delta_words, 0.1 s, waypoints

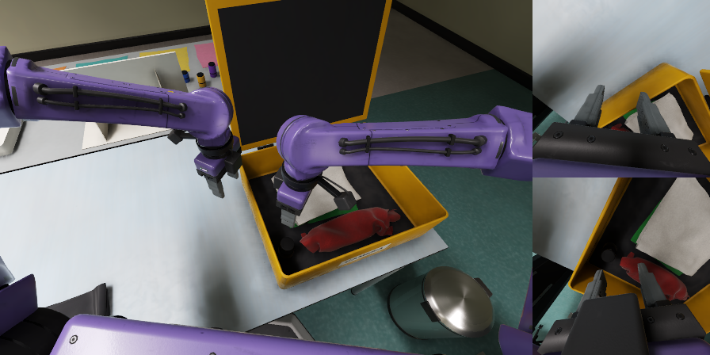R 62 467 245, 1 100 -1, 46 0 89, 52. L -97 467 319, 0 100 0, 46 0 89, 52. Base. Head 6 54. Camera 643, 0 81 58, 100 0 0

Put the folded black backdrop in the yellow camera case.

R right 0 tipaway 0 L right 0 B500500527 E500503
